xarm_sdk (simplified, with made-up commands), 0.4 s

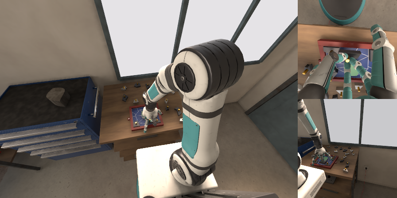R 391 107 75, -1 0 -100, 74 67 -1, 6, tips 0 -11 146, 91 -29 145, 7 9 147, -6 9 146, -89 -29 145. Base. Camera 16 176 804, 61 -10 -79, -16 -99 0
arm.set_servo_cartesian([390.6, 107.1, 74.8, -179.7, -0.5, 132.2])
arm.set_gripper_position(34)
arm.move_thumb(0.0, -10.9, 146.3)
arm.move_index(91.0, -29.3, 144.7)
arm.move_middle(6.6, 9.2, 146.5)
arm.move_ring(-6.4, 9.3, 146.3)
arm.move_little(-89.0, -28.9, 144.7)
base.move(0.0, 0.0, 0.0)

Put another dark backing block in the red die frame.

arm.set_servo_cartesian([390.8, 107.1, 64.9, -179.7, -0.5, 132.2])
arm.set_gripper_position(0)
arm.move_thumb(0.0, 4.6, 136.8)
arm.move_index(90.7, -29.1, 144.9)
arm.move_middle(-1.6, -3.0, 137.9)
arm.move_ring(1.2, -1.8, 138.3)
arm.move_little(-89.2, -28.9, 144.7)
base.move(0.0, 0.1, 0.0)
